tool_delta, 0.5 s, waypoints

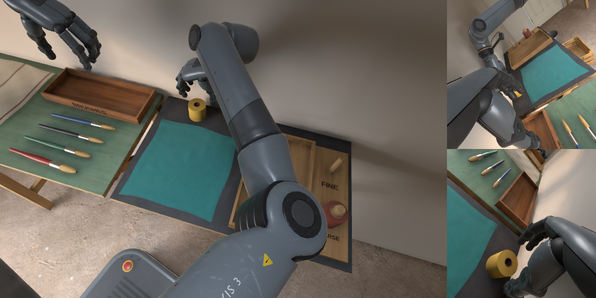R -46 484 480, 8 99 15, -93 2 37, 66, tips 17 5 124, 27 88 125, 6 88 125, -16 88 121. L -327 351 451, 1 100 0, -98 1 20, 75, tips 17 -1 124, 28 -93 125, 6 -93 125, -17 -93 121. Base. Camera 1438, 4 85 53, 100 -5 0

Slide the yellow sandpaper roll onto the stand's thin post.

R501516557499498501501t500500500i500500500m500500500r500500500 L501499500500500500501t500500500i500499500m500500500r500500500 B500500500
